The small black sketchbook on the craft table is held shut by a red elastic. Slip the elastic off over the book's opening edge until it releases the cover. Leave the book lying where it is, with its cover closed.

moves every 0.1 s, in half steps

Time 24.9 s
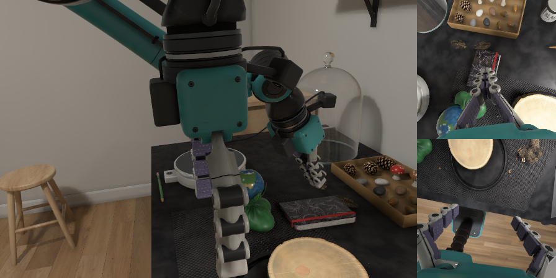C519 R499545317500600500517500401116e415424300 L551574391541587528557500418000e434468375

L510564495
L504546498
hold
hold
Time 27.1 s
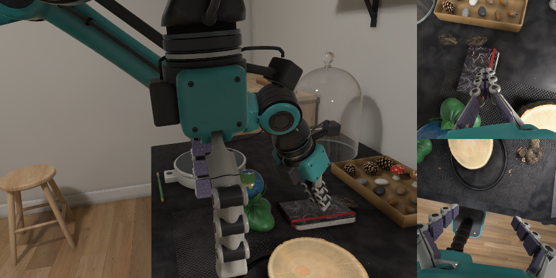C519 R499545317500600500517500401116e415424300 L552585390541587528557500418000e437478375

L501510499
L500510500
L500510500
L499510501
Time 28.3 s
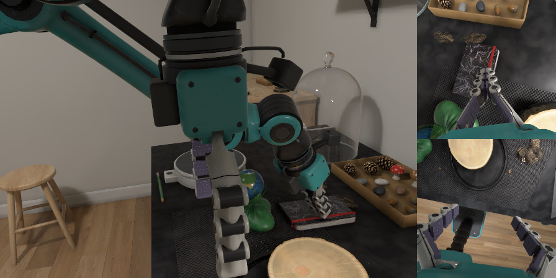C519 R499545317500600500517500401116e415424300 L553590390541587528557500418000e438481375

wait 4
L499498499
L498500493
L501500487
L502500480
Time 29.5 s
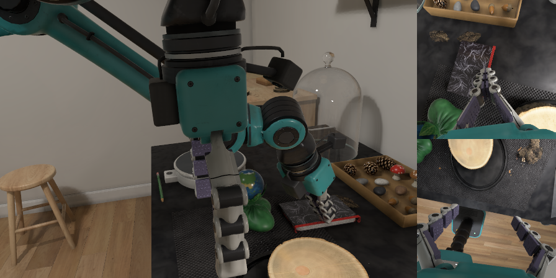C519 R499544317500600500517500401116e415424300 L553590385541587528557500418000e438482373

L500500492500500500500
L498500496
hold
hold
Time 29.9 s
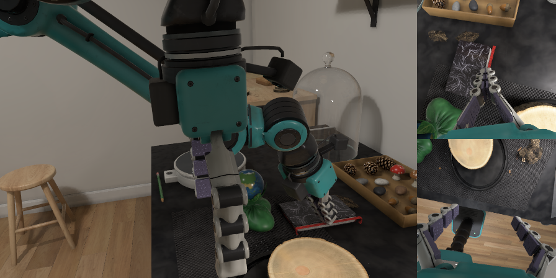C519 R499544317500600500517500401116e415424300 L554590384541586529557500418000e438483372

L499488499
L499476499500500500529
L496452499
L493428499500500500540
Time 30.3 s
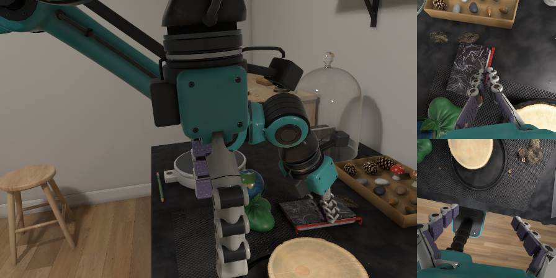C519 R499545317500600500517500401116e415424300 L554587384541586529557500418014e438480372

L487404499500500500540
L481388497500500500540
L471386496500500500540
L466394493500500500540
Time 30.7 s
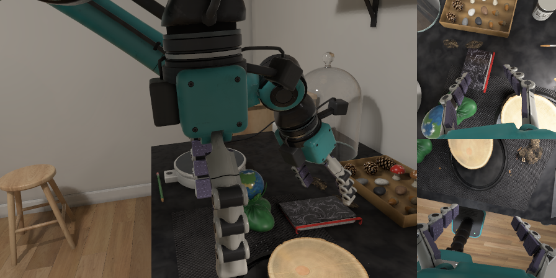C519 R499545317500600500517500401116e415424300 L551571384541587529557500418090e434467372

L466418496500500500526
L471442496
hold
L490484499
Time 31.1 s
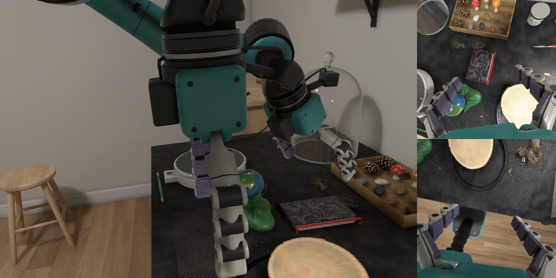C519 R499544317500600500517500401116e415424300 L547561383541587528557500418116e429456372

hold
hold
hold
hold
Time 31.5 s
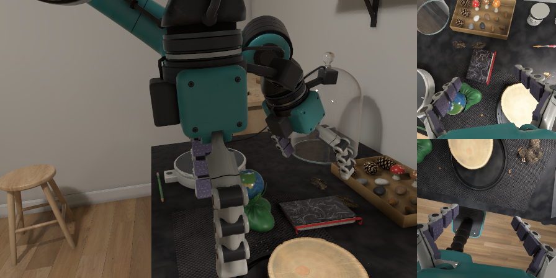C519 R499545317500600500517500401116e415424300 L546560383541587529557500418116e429456372

hold
hold
hold
hold
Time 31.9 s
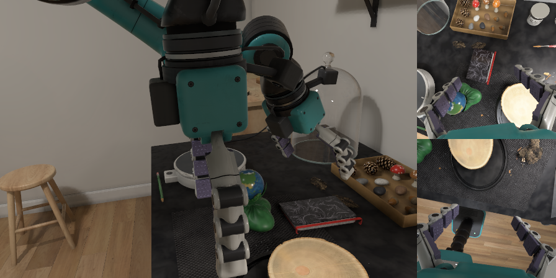C519 R499545317500600500517500401116e415424300 L546560383541587529557500418116e429456372

hold
hold
hold
hold
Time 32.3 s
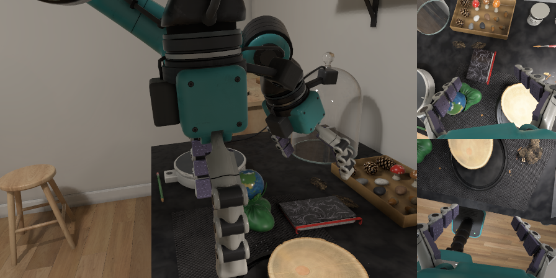C519 R499544317500600500517500401116e415424300 L546560383541587529557500418116e429456372

done
